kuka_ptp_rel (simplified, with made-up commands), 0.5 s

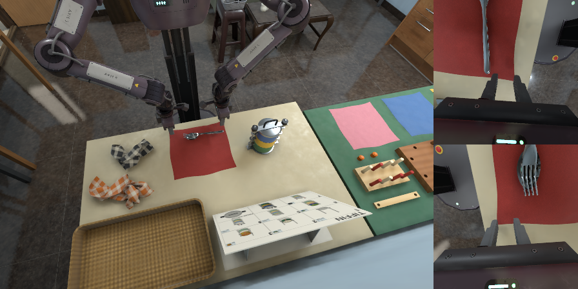R joints 62 34 -106 101 -62 -29 63, 343 -117 39, 0 0 -100, 100 0 0, 30. L joints 78 29 -126 103 -50 -19 70, 349 127 39, 0 0 -100, -100 1 0, 30. Torso joints 846. Base. Camera 935 -48 844, -49 13 -86, 24 97 1

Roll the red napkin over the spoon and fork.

R: PTP_REL {A1 -0.60, A2 -1.44, A3 -2.36, A4 -3.24, A5 3.60, A6 0.42, A7 -1.97}
L: PTP_REL {A1 -4.21, A2 0.32, A3 2.13, A4 -3.66, A5 0.55, A6 -1.24, A7 -3.60}
SET_torso({t1 -0.9})
